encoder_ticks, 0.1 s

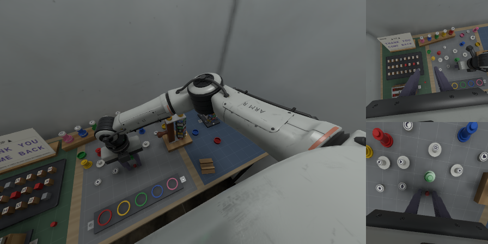R joints 83 -4 -108 71 -91 71 76, 440 71 814, 0 0 -100, 2 -100 0, 36. L joints 126 73 -97 121 -83 93 48, 429 320 1135, 38 0 -93, 0 -100 0, 49. Torso joints 390. Base. Head -25 48. Camera 141 -34 1358, 61 -28 -74, -42 -91 0
2993,2002,816,2859,1013,2854,2908,36,3483,2877,939,3429,1101,3104,2597,49,390,0,0,2048,1763,2594

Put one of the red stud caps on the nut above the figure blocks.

2993,2002,816,2858,1013,2855,2908,0,3483,2877,939,3429,1101,3104,2597,49,390,0,0,2048,1763,2594
